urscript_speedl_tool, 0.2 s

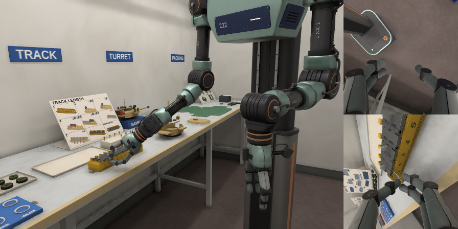R -262 391 990, -76 65 1, 65 76 -3, 0, tips 0 -9 145, 12 10 147, -12 3 144. L 218 339 585, 4 100 2, -6 2 -100, 62, tips 0 40 146, 12 -39 147, -12 -39 147. Base. Camera 441, 0 20 98, 100 3 0

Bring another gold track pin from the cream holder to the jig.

speedl(in_tool([0.000, 0.000, 0.000, 0.00, 0.00, 0.00]), a=5) # right
rq_move(246) # right
set_thumb([0.000, -0.013, 0.002]) # right
set_index([0.000, 0.012, 0.003]) # right
set_middle([0.000, 0.016, 0.001]) # right
speedl(in_tool([0.000, 0.000, 0.000, 0.00, 0.00, 0.00]), a=5) # left
rq_move(131) # left
set_thumb([0.000, 0.000, 0.000]) # left
set_index([0.000, 0.000, 0.000]) # left
set_middle([0.000, 0.000, 0.000]) # left
set_base([0.000, 0.000, 0.00])
